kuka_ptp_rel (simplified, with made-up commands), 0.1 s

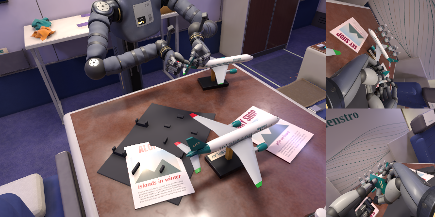R joints 57 41 -73 119 156 94 -29, 618 -185 969, 94 22 -25, 30 -90 31, 28, tips 16 17 107, 16 76 108, 6 43 74, -10 41 65, -22 40 58. L joints 60 11 -61 93 27 -44 140, 617 -165 987, 17 -98 -6, -89 -18 42, 0, tips 14 -40 124, 24 -54 126, 6 -55 125, -10 -43 56, -22 -42 51. Torso joints 585. Base. Camera 1184 -828 1444, -59 51 -62, 69 72 -7

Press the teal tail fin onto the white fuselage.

R: PTP_REL {A1 -1.21, A2 0.26, A3 1.19, A4 1.01, A5 -0.54, A6 0.13, A7 -0.85}
R: GRIP(27.5)
